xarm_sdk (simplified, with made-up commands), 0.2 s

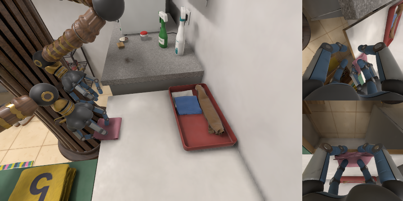R 453 -199 833, 37 18 -91, 28 92 29, 52, tips 0 -36 179, 35 0 178, 0 36 179, -36 0 179. L 338 -52 884, 66 6 -75, 46 75 47, 54, tips 0 37 179, 37 0 178, 0 -37 179, -37 0 178. Base. Camera 834 -444 1419, -26 62 -74, 94 33 -5
right.set_servo_cartesian([452.6, -198.7, 833.1, 162.5, 16.8, 158.1])
right.set_gripper_position(226)
right.move_thumb(0.0, -35.8, 178.8)
right.move_index(35.4, -0.3, 178.4)
right.move_middle(-0.1, 35.7, 178.9)
right.move_ring(-35.5, 0.3, 178.9)
left.set_servo_cartesian([338.4, -52.4, 883.7, 147.7, 28.1, 131.9])
left.set_gripper_position(234)
left.move_thumb(0.0, 36.7, 179.0)
left.move_index(36.7, -0.1, 178.5)
left.move_middle(0.0, -36.7, 179.0)
left.move_ring(-36.7, -0.2, 178.5)
base.move(0.0, 0.0, 0.0)

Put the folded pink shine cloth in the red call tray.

right.set_servo_cartesian([452.2, -198.4, 833.1, 162.2, 17.2, 158.2])
right.set_gripper_position(222)
right.move_thumb(0.0, -34.3, 178.8)
right.move_index(34.6, -0.3, 178.5)
right.move_middle(-0.1, 34.8, 179.0)
right.move_ring(-34.5, 0.3, 178.9)
left.set_servo_cartesian([338.8, -52.2, 883.5, 147.7, 28.1, 131.9])
left.set_gripper_position(235)
left.move_thumb(0.0, 36.7, 178.3)
left.move_index(37.0, -0.1, 178.6)
left.move_middle(0.0, -37.1, 178.4)
left.move_ring(-37.1, -0.2, 178.6)
base.move(0.1, 0.0, 0.0)
